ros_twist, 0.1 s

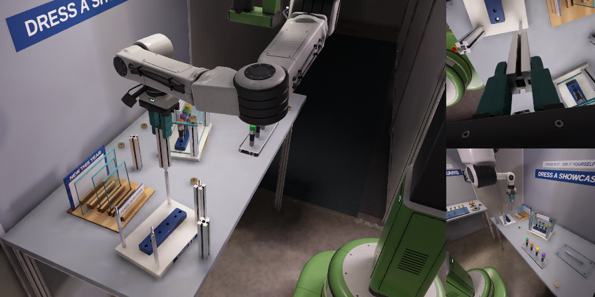R 637 257 302, 0 0 -100, 99 -14 0, 26. Base. Camera 134 971 906, 32 -72 -61, -91 -42 1

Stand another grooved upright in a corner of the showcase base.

twist: {linear: {x: -0.004, y: 0.001, z: -0.125}, angular: {x: 0.00, y: 0.00, z: 0.00}}
gripper: {position: 0.000}
cmd_vel: {linear: {x: 0.000, y: 0.000}, angular: {z: 0.00}}
